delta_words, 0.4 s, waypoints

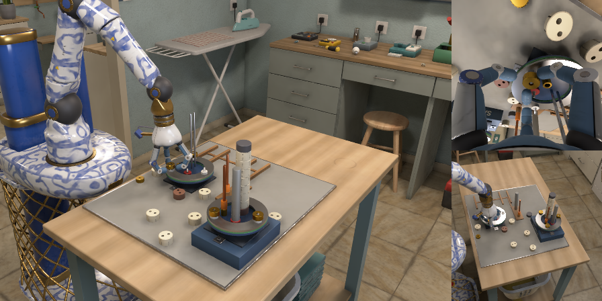R -158 645 1162, 9 99 -6, 71 -3 70, 36, tips 0 -26 133, 26 11 133, -22 12 132. Base. Camera 1538, 1 45 90, 100 -1 0

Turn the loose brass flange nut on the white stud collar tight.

R left 22 away 3 tipaway 0 close 1t500500500i496503499m500500500 B500500500
